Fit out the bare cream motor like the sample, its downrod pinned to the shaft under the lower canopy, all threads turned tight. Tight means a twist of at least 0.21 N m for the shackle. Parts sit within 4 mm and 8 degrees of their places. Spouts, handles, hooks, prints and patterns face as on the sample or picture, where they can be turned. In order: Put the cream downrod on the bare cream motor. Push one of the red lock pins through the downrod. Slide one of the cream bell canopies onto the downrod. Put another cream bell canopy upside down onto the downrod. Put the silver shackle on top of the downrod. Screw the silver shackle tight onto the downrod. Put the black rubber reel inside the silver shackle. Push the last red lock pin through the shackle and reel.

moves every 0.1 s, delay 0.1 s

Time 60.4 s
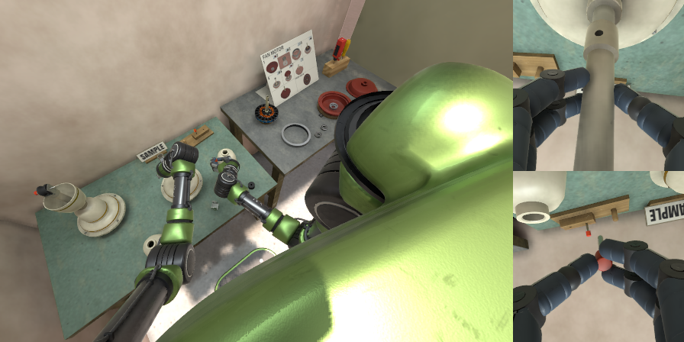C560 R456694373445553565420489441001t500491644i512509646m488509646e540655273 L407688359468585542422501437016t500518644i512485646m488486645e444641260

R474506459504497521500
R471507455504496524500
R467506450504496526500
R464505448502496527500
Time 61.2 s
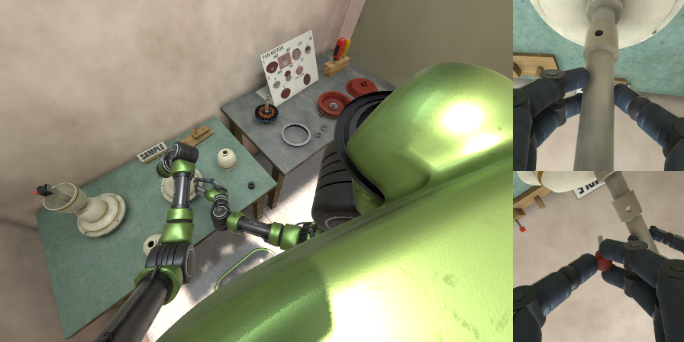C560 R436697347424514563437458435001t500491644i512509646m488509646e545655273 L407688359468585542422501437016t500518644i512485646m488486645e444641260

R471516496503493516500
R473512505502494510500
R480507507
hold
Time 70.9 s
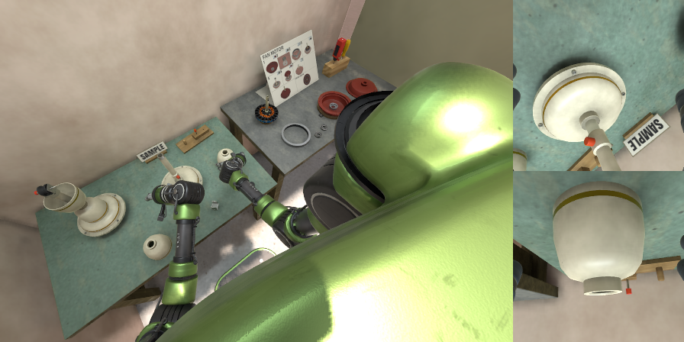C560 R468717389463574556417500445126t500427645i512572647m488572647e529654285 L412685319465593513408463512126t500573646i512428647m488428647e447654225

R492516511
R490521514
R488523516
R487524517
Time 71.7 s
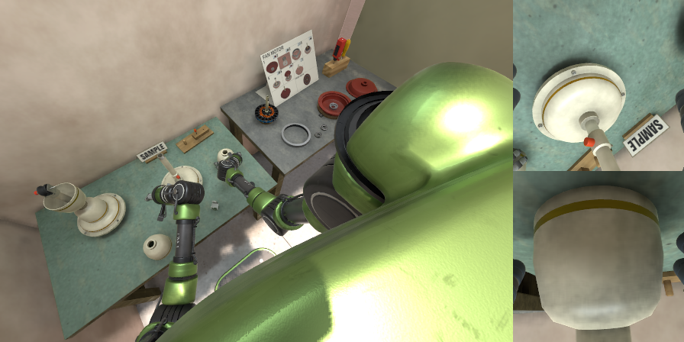C560 R462728397463574556417500445119t500431646i512568647m488568647e520651296 L412685319465593513408463512126t500573646i512428647m488428647e447654225

Rt500505500i500495500m500496500
Rt500505500i500496500m500496500
Rt500505500i500496500m500496500
Rt500505500i500496500m500496500
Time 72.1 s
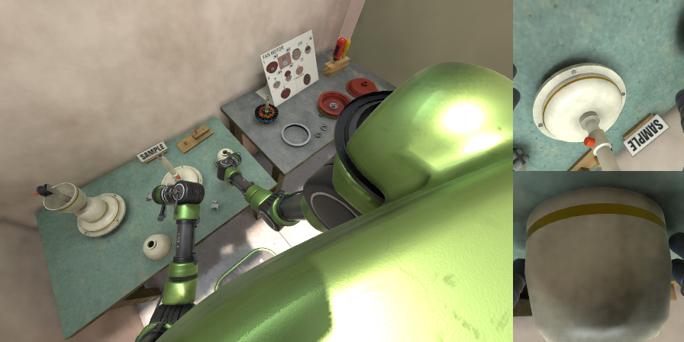C560 R461730398463574556417500445107t500438646i512562647m488563647e518651298 L412685319465593513408463512126t500573646i512428647m488428647e447654225

Rt500505500i500496500m500496500
Rt500499500i500501500m500496500
Rt500499500m500496500
Rm500496500
Rm500496500
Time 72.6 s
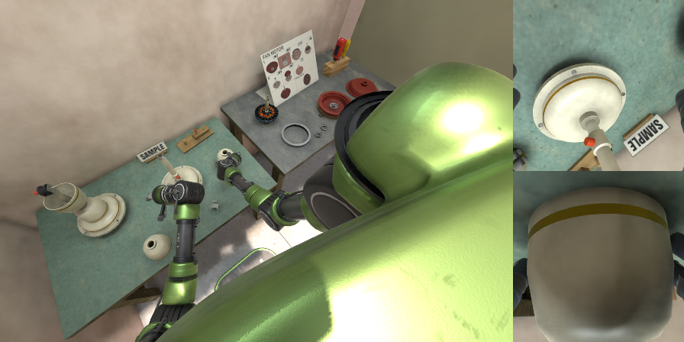C560 R461730398463574556417500445102t500440645i512561647m488558647e518651298 L412685319465593513408463512126t500573646i512428647m488428647e447654225

R501495499t500502500i500499500m500499500 L500501497499501501500
R500486499t500506501i500496501m500498501 L500504494498504503500
R498474498t500510501i500493501m500495501 L500508490495507505500
R493463496500499501500t500510501i500493501m500493501 L500512485492510507500
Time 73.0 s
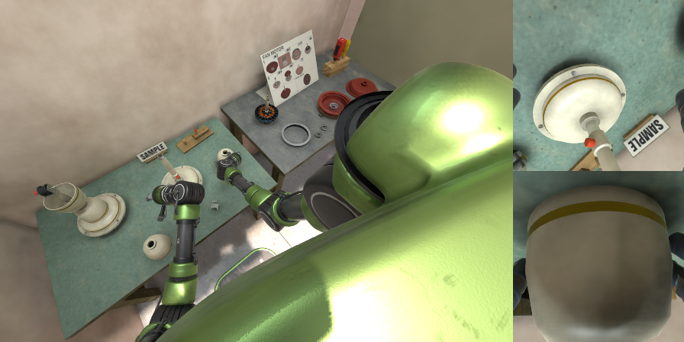C560 R461729398463574556417500445101t500441645i512560647m488557647e518651298 L412685319464593512408463513126t500573646i512428647m488428647e447654224

R484454492i500493501m500491501 L500516482489512509500
R473447487499498501500t500509501i500492501 L501518480487514511500
R464442484 L501520479485515513500
R459439482499497501500 L501520479484515514500
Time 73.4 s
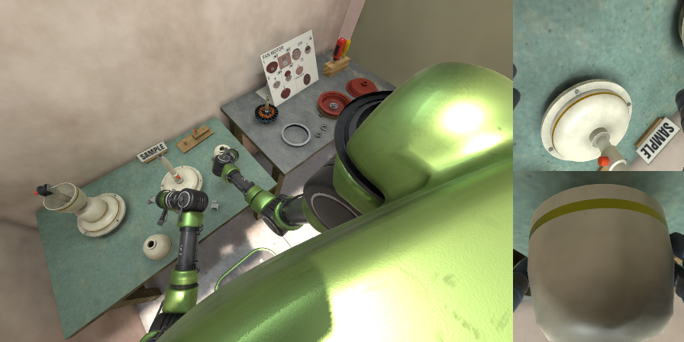C560 R456715396462574555417499444098t500442646i512559647m488557647e519652294 L412690314456590507415456530126t500573646i512428647m488428647e447655217

R457437480499497501500 L502521480484515514500
R457436479499496501500 L502520481484515514500
R457436479499496502500 L503521480484515513500
R457437478498496502500 L503520480484516513500
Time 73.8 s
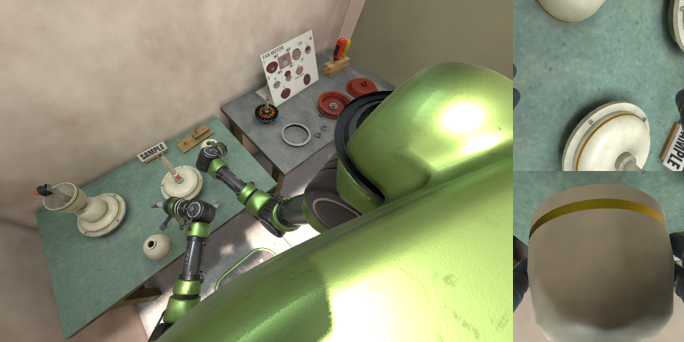C560 R443696391460575553419498442098t500442646i512559647m488557647e516651294 L412697308443582501429451550126t500573646i512428647m488428647e447655212

R457437480498496502500 L503520480484516513500
R459434483498496502500 L503520481484516514500
R462432487 L502520480484516514500
R465429491499498502500 L502520481484516514500
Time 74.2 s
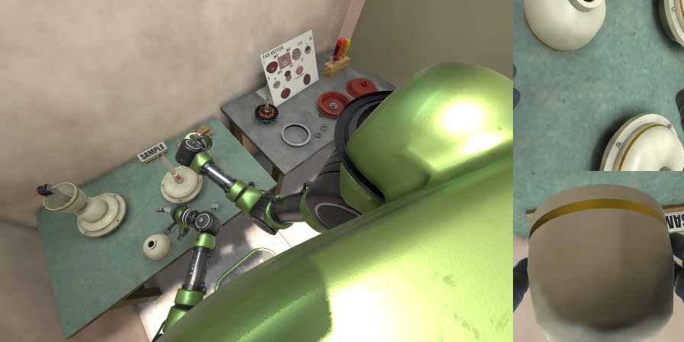C560 R430677386456575550421495438098t500442646i512559647m488557647e508648297 L412703302432573498446452569126t500573646i512428647m488428647e446655206

R467429489500499502500 L501520480484516513500
R468430484 L501521479484515513500
R468438471501500500500 L501521479484515513500
R469450457502501498500 L502521478484515513500
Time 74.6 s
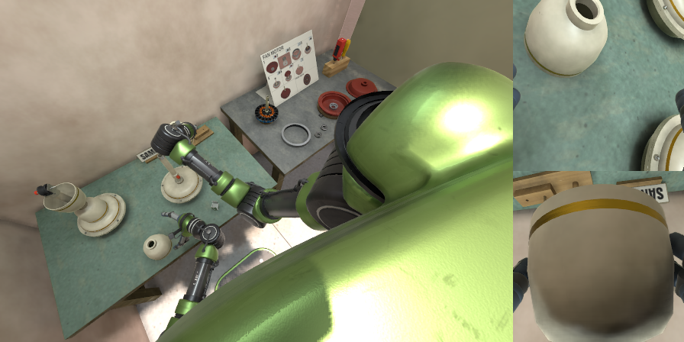C560 R419655382455574550422494437098t500442646i512559647m488557647e498643300 L412709296422562499465458584126t500573646i512428647m488428647e445654201

R470468445502501497500 L503520479483515513500
R474487440502501497500 L504520478483515513500
R480503447502501497500 L505519479483516513500
R487517461502501498500 L506519479484516513500
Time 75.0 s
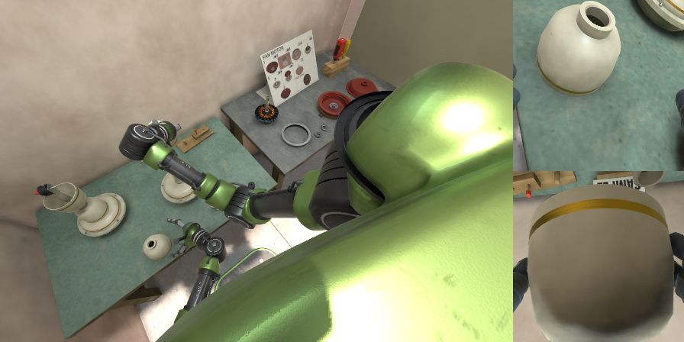C560 R411646369457574551422497438098t500442646i512559647m488557647e492641297 L412714291414552501482468593126t500573646i512428647m488428647e444654198

R494520476 L506518481484516513500
L505517482485516513500
L502517484485515513500
L498516487487514513500
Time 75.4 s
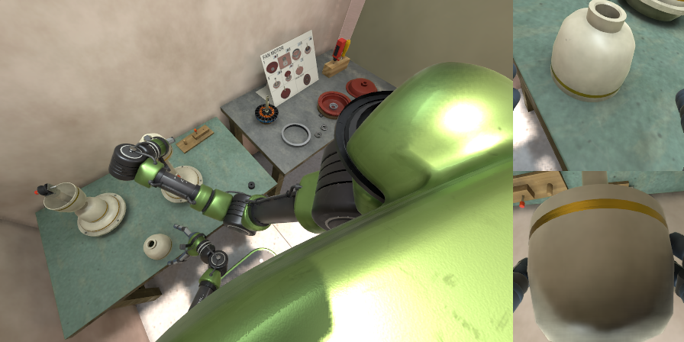C560 R407651360459574553421500439098t500442646i512559647m488557647e492642292 L414720284408538510505486599126t500573646i512428647m488428647e441653193

R501500499 L491515491489512511500
L484513495492510508500
L483511498495507505500
L488507499
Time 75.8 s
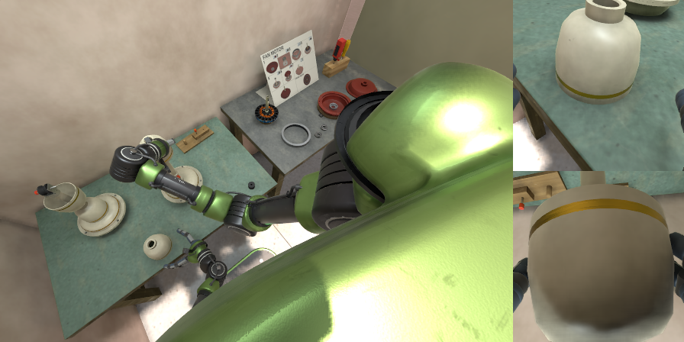C560 R407651359459574553421500439098t500442646i512559647m488557647e492642292 L411724282406529517517497598126t500573646i512428647m488428647e441653192

hold
hold
hold
hold
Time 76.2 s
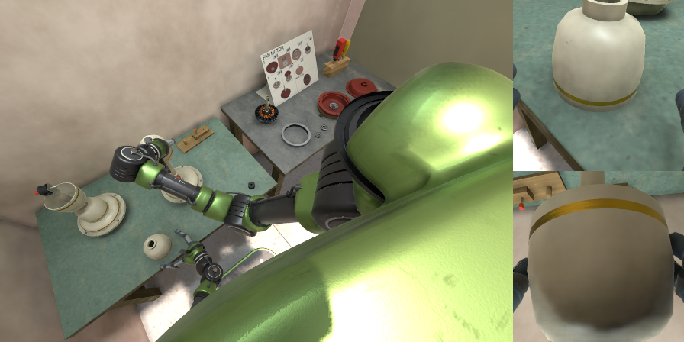C560 R407651359459574553421500439098t500442646i512559647m488557647e492642292 L408726282406528520520500598126t500573646i512428647m488428647e443653191

hold
hold
R501499500
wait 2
R502508500499500499500
R502518500
R502530501498500498500
R501538501497500498500
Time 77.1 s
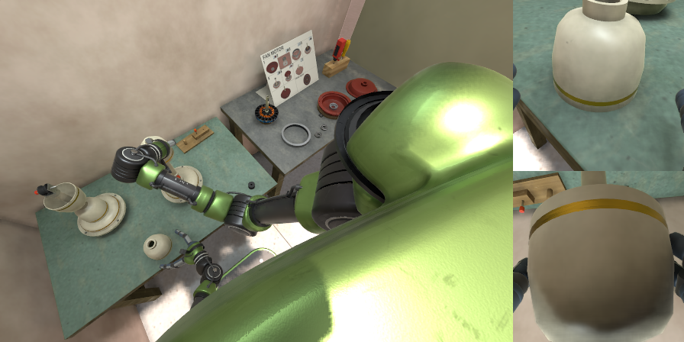C560 R407654360459575552421500439098t500442646i512559647m488557647e492643292 L408726282406528520520499598126t500573646i512428647m488428647e443653191

R501542501497500497500
R502543500497500497500 L501499500
R502537500
R502530500498500499500
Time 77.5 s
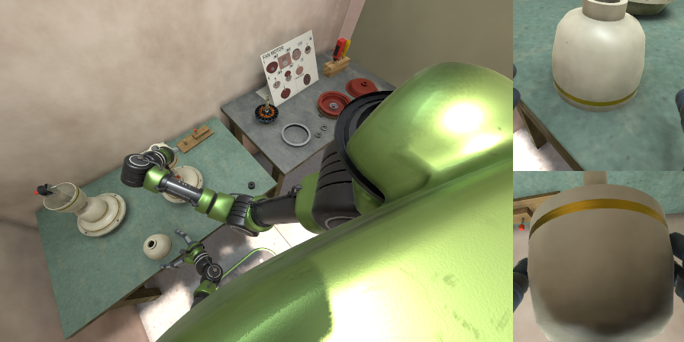C560 R407667360462578550421500439098t500442646i512559647m488557647e494643292 L408726282406528520520499598126t500573646i512428647m488428647e443653191

R501523500
R501519500
R501521500
R501525500
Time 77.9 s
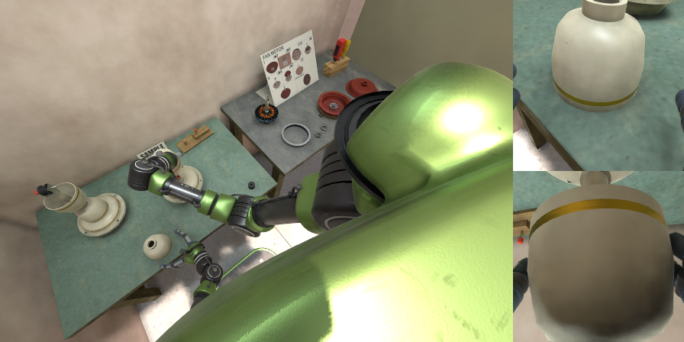C560 R407676360462579549421500439098t500442646i512559647m488557647e495644292 L408726282406528520520499598126t500573646i512428647m488428647e443653191

R501534499
R502542499
R502548499
R502551500
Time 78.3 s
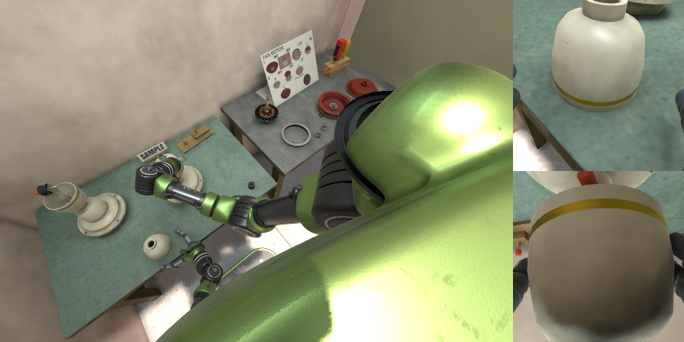C560 R407685360462579549421500439098t500442646i512559647m488557647e495644292 L408726282406528520520499598126t500573646i512428647m488428647e443653191

R501551500
R501548500
R501541499
R502533499
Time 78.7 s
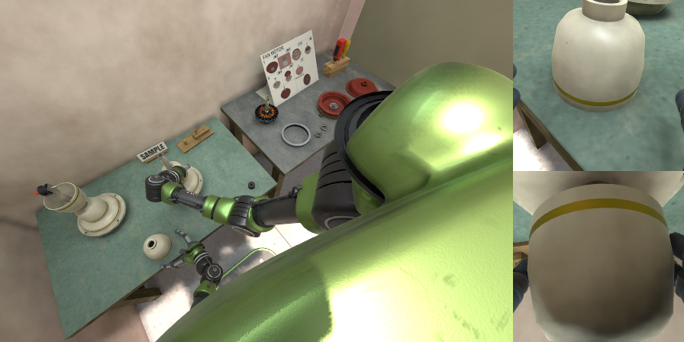C560 R407702360462579549421500439098t500442646i512559647m488557647e494644292 L408726282406528520520499598126t500573646i512428647m488428647e443653191

R501524499
R502517499
R501510500
hold
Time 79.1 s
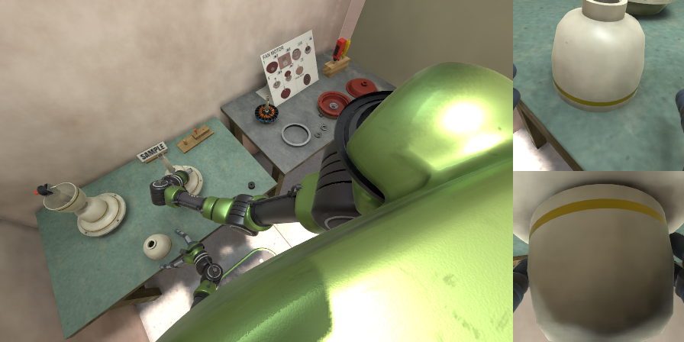C560 R408709360462579549421500439098t500442646i512559647m488557647e493643293 L408726282406528520520499598126t500573646i512428647m488428647e443653191

R501502500
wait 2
Rt500507501i500494501m500494501 L493502501
Rt500502500i500498500m500498500 L485504503499499501500
R501500499t500499500i500501500m500501500 L477507504
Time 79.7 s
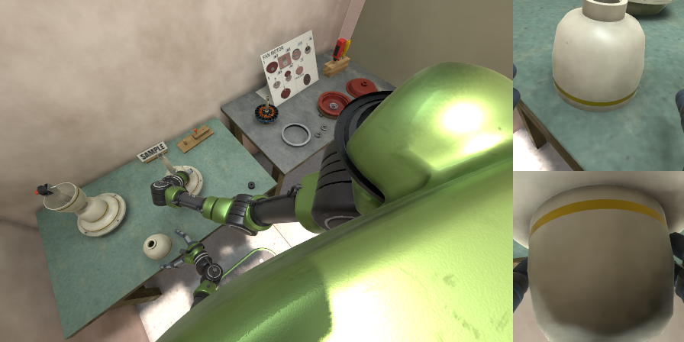C560 R407710360462578549421500439099t500442646i512559647m488557647e493643293 L407726282406528520520499598126t500573646i512428647m488428647e444653192

R502499499t500498500i500502500m500502500 L472508505
R503497498t500497500i500503500m500503500 L470509505
R504494496t500496500i500504500m500504500 L469508505t500496500i500504500m500504500
R507486492t500487500i500511500m500512500 L473507504t500495500m500505500
